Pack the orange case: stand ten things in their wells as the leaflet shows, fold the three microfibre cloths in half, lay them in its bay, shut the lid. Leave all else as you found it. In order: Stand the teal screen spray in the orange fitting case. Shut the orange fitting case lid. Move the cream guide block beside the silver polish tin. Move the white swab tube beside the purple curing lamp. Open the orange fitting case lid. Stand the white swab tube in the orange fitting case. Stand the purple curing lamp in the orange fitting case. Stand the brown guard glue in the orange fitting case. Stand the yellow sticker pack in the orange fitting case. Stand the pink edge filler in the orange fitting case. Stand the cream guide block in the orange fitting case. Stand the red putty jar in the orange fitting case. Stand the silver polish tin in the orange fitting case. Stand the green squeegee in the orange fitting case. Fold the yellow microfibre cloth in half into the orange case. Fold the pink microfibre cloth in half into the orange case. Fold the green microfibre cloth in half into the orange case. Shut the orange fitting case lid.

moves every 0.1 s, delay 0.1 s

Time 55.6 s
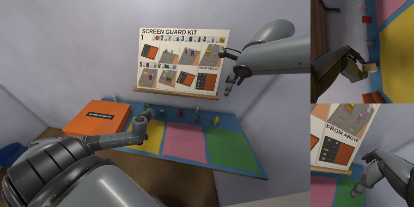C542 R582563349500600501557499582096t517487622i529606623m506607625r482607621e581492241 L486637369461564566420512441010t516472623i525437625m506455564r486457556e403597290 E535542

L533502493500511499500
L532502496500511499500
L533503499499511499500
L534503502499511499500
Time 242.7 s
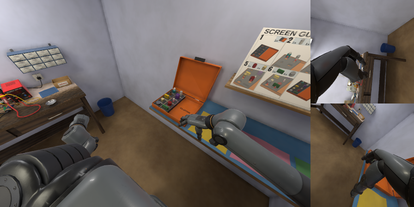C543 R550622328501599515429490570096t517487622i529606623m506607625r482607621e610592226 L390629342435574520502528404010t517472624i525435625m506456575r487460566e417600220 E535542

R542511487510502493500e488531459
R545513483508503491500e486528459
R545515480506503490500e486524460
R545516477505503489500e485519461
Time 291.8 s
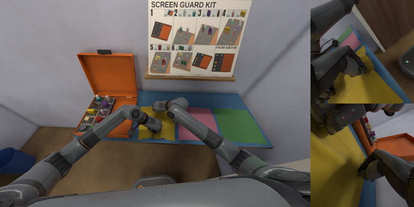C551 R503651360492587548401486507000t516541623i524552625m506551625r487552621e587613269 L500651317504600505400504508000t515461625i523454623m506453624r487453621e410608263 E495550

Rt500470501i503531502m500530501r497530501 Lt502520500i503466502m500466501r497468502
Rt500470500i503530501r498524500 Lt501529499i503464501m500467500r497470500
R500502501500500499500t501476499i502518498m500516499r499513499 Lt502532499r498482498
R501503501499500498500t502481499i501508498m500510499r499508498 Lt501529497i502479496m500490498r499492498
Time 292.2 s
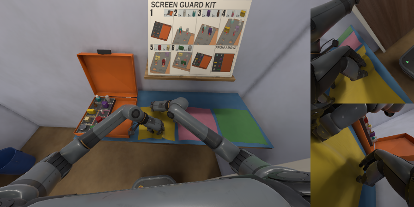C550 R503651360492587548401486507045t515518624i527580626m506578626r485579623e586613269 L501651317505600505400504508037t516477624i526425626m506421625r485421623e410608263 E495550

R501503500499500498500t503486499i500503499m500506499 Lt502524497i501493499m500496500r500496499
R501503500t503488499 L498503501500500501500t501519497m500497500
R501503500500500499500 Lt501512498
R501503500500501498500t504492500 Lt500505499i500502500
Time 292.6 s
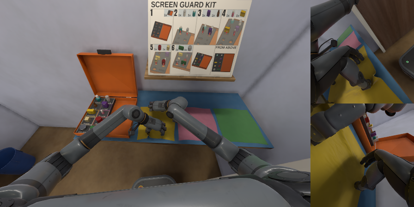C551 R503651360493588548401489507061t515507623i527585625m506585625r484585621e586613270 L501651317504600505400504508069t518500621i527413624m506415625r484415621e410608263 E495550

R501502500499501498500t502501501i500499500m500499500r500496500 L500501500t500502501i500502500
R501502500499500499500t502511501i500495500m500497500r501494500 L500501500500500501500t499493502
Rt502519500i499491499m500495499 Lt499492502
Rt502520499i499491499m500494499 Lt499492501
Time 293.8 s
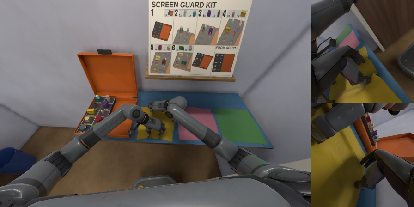C550 R503651360496588548401491507061t516507623i527584625m506585625r484585621e586613270 L500651317502600505400502508046t517486624i526425624m506421624r485422621e410608264 E495550

Lt500496500m500504501r501506500
Rt503496500 L502502500t500497500r500504500
Rt503498500 Lm500502500r500503500
Lt500497500m500502500r500503500
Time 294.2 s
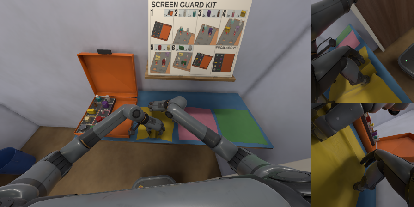C551 R503651360496588548401491507064t516504624i527584625m506585625r484585621e586613270 L500651317502600505400502508043t516486624i526427624m506425625r485430621e410608264 E495550

R502501500t503500500 L501501501
R502499500500500499500 L501499501t500498500
R502498501t503501500 L500498501t500497500r500501500
R501497501t502502500 L500496501499500499500i500501500m500501500r500501500
R500496500500501499500t499504500 L500496501
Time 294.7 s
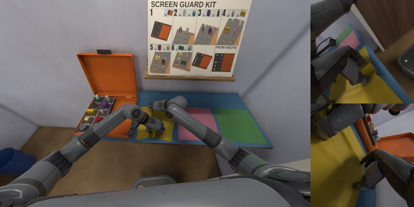C551 R504650360497588548401493507063t519504624i527584625m506585625r484585621e586613270 L500651317503600505400502508040t517484624i526427624m506427625r486432621e409608264 E495550

R500496500 L500496501500500499500i500496500m500496500r499491500
R500497500 Lt500506500i501490500m500490500r499487500
Rt499501500 Lt500509500i501488500m500488500
Lt500508500m500492500r499489500
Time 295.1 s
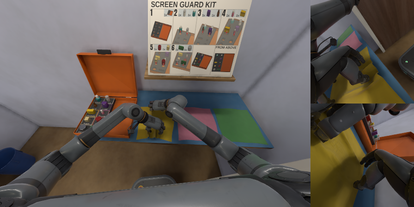C551 R504649360498588547401494508060t518508624i527584625m506585625r484585621e586613271 L500649317504600504400503508044t517484624i526424625m506423625r485426621e409607264 E495550

hold
hold
Rt500497500i500504500m500503500r500504500 Lt500501500i500499500m500499500
Rt500492500i501510500m500509500r499509500 Lt500506500i501493500m500493500r499494500
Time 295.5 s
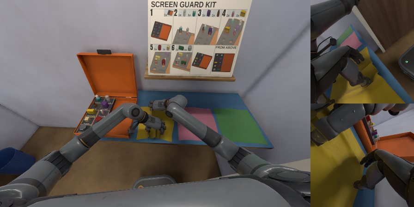C551 R504649360498588548401494508060t517508624i527584625m506585625r484585621e586613270 L500649317504600504400503508059t516491624i527416624m506415625r484415621e409608264 E495550

Rt500486500i501514500m500514500r499512500 Lt500512500i501488500m500488500r499488500
Rt500484499i502516499m500517500r499513500 Lt500516500i501485501m500484500r499484500
Rt500487498i501512498m500514500r499513500 Lt501516498i501485499m500484500r499486500
Ri501507498
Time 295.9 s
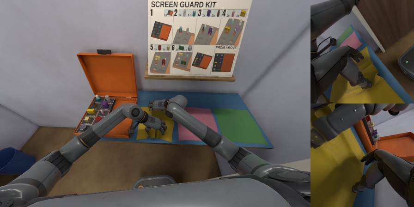C551 R504649360498588548401494508093t517492623i529602625m506602625r483599621e586613270 L500649317504600504400503508088t516505624i528400625m506401625r483401622e409608264 E495550

Rr499506500 Lr499494499
Li500498499
Rt500499500r500501500 Lt500501500
Lr500499500
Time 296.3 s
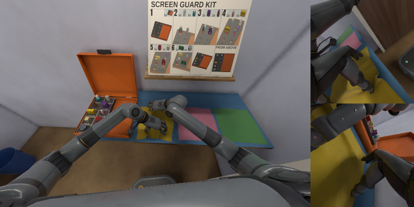C551 R504649360498588548401494508096t517488622i529602625m506607625r482607621e586613270 L500649317504600505400503508096t517512622i529395624m506394625r482393621e409608264 E495550

hold
hold
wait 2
R500503500 L499503500
R499505500 L499505500
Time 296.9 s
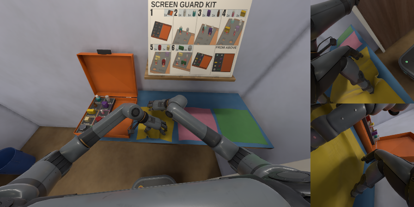C551 R504649360498588548401494508096t517487622i529602625m506607625r482607621e586613270 L500650317504600505400503508096t517513622i529397625m506394625r482393621e409608264 E495550

R499506499 L499505500
R499505500 L499505500
R500503500 L499504499
R500502500
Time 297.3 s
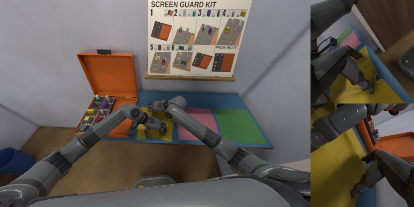C551 R504652360498588548401494508096t517487622i529602625m506607625r482607621e585613270 L500652317504600505400503508096t517513622i529397625m506394625r482393621e409608263 E495550

L499503500
hold
Rt501500500
hold
Rt501505502i500499500m500497500r500497500 Lt501498501i500501500m500502500r500503500
Rt501510502i499494500m500491500r501492500 Lt501492502i499506500m500508500r501509500
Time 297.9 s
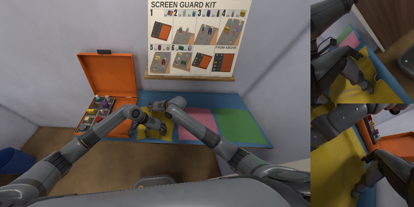C551 R504652360498588548401494508096t516487622i529602625m506607625r482607621e585613270 L500652317503600505400503508096t516513622i529398625m506394625r482393621e409608264 E495550

Rt501514502i499491500m500488500r501488500 Lt500488502i499509500m500511500r501512500
R499501500499499500500t501510501m500489500r501489500 Lt500487501m500511499r501511500
Ri500497500m500496500r500496500 Lt500491503i500499500m500499500r500503500
Rt501501501r500496500 Lt501484504i500503501m500500501r500502500
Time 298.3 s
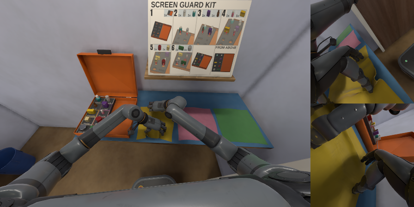C550 R504651360498588547400494508082t516496623i528594625m506596625r483595621e585613271 L499652318503600505400503508087t516508622i528406625m506404625r483405621e409608264 E495550

Rt501509501i500496500m500498499r500495500 Lt501478504i500508502m500502501
Rt501517501i499492500m500495499 Li499509501
Rt501522501i499489500m500494500r500496500 Lt501479501
R501503501t502519500i499490500m500495500r500497500 Lr500501500
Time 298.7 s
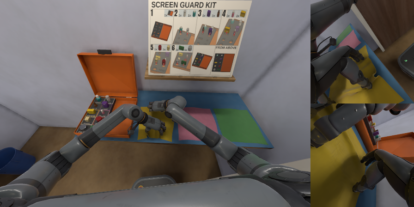C550 R504651360498588547400494507069t515504624i527589625m506591624r484590621e586613271 L499651318502600505400502508074t515499625i527411627m506406625r483406621e409608264 E495550

R501503501t502510499m500496500r500495500 Lt502484500i500503499m500501499r500502500
Rt502503499m500496500r501494500 Lt502485500m500502500r500503500
Rt501501499i500495499m500494500r501491500 Lt502485500i500504500m500503500r500503500
Rr501492500 Lt502484499i500503500m500504500r500504500
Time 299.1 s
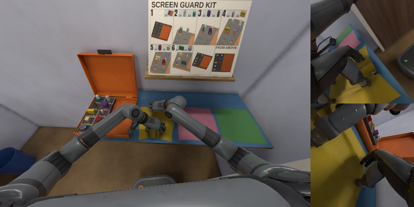C550 R503651360498588547400494507052t516516624i527584625m506586624r484584621e586613271 L499651318502600505400502508068t515496625i527415626m506408625r483408621e410608264 E495550

Rt501499500m500496500r501494500 Lt502487500i500502500
Rt501500500i500496500m500497500r500495500 Lt502490499i500501499m500501499r500503500
Rt501499500 Lt502493499m500501499r500504500
Rm500498500 Lt501496500i500498500r500504500
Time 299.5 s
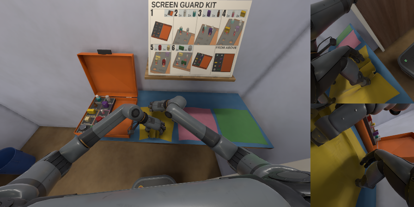C550 R503651360498588547400494507048t516516623i527581624m506581624r485577621e586613271 L499651318502600505400502508063t516493624i527416626m506411625r484412621e409608264 E495550

R502502500r500498500 Lt501495500i500499500m500502500r500505500
R502501500e497503497 Lt501496500r500504500
R502500501e497502498
R501499501e499500499 Lt501496500
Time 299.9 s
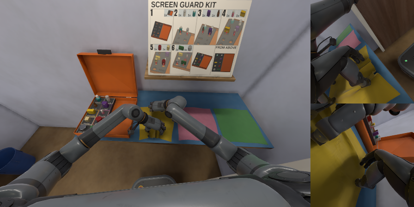C551 R503651360498588547400494507047t517516623i527579624m506580624r485574621e585613270 L499651318503600505400502508064t515495623i527416625m506413624r484418621e409608264 E495550

Rm500499500 Lt501497500
Li500499499
Rr500499500 Lm500499500
Ri500499500
Lt501500500i500496500m500498500r499493500
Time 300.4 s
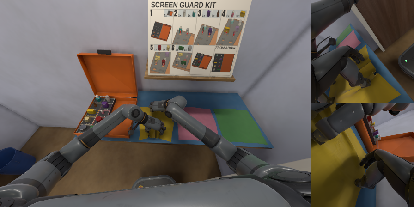C551 R504651360498588547400494507046t517515623i526578624m506579624r485573621e585613270 L499652318503600505400502508065t516496623i527415624m506413624r484418621e409608264 E495550

Lt502504500i501493500m500495500r499489500
hold
Rt500501500m500499500 Lt502505500i500496500
Rt500506500i500496500m500498500
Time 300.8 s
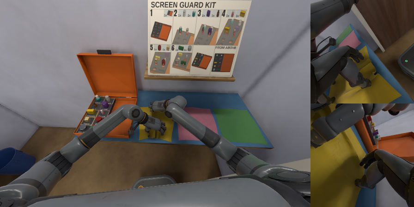C551 R503651360498588547400494507046t517515623i526577624m506579624r485573621e584613270 L500652318503600505400503508073t516497623i528408624m506408624r483408621e409608264 E495550

Rt501513499i499493500m500496500
Rt501519497i499489499m500494499r500499500 Lt502504500
Rt501517497i499490498m500493499r500497500
Rt501513497i499491498m500493499r500495500 Lt503505500
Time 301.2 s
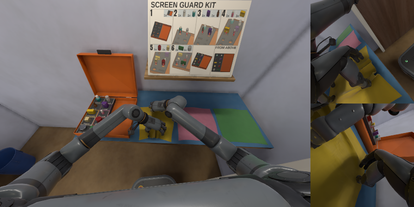C551 R503651360498588547400494507025t518530622i526569624m506574624r485572621e584613270 L500652318503600505400503508073t516498623i528407624m506408624r483407621e409608264 E495550

Rt499494502i500500501m500499501
Rt499492503i500502502m500497501r500496500
Ri500502502m500497501r500498500 Lt503505500
Ri500501500m500500501r500497500
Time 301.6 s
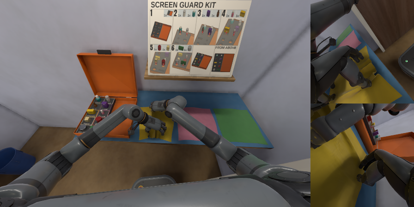C551 R503651360498588547400494507022t517529623i525566625m506568624r486567621e584613270 L500651318503600505400503508074t516498624i528407624m506408624r483407621e409608264 E495550

Rt500507499i500495499m500499500r500496500 Lt503506500
Rt500499500i500499500m500498500r500501500
Ri500501500r500502500 L499500500500500500500
Rr500502500
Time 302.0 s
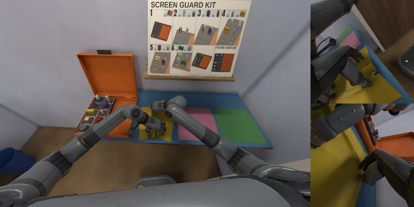C551 R503651360498588547400494507019t517529623i525565624m506567625r486566621e584613270 L500651318503600505400502508077t518501624i528407624m506408624r483407621e409608264 E495550

Ri500501500
Lt499498500
Lt498497500
Lt498501500i500495500m500495500r500495500
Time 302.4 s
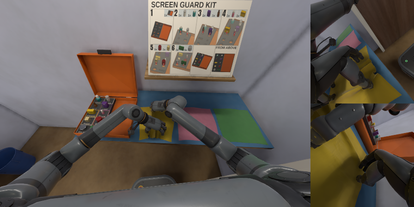C551 R504651360498588547400494507022t517527623i525566624m506566625r486566621e585613270 L500651317503600505400503508078t518502624i528407624m506408624r483407621e409608264 E495550

L501500500500500501500t498509499i501490500m500489500r499492500
Lt499515497i501488499m500486500r499489500
Lt499513496
L500500500t500504499i500496499m500495500r499494500
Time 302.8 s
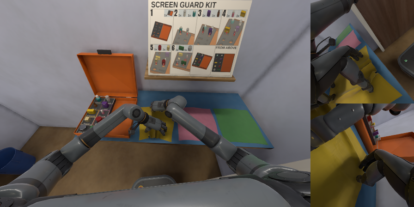C551 R504651360498588547400494507022t517527623i525566624m506566625r486566621e585613270 L500651317502600505400502508096t516514621i529395624m506394624r482397621e410608264 E495550

Lr500496500
Lt501498501
hold
hold
